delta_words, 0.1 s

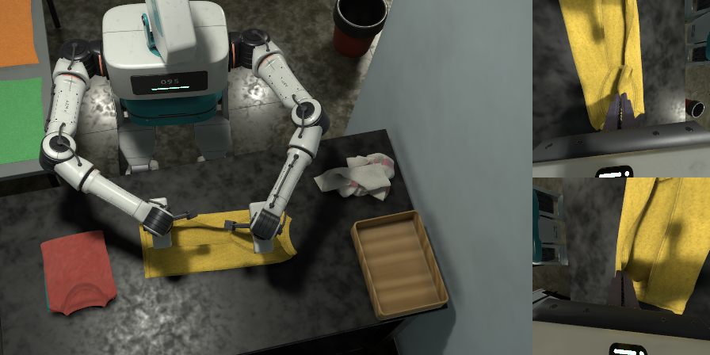R -159 1849 713, -5 94 32, 15 33 -93, 3. L 106 1809 689, -4 95 30, -15 -30 94, 4. Base. Camera 1882, 7 90 43, 100 -7 0

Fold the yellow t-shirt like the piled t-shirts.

R down 3 near 2 tipaway 3 close 3 L right 2 down 17 near 12 tipaway 1 close 3 B500500500
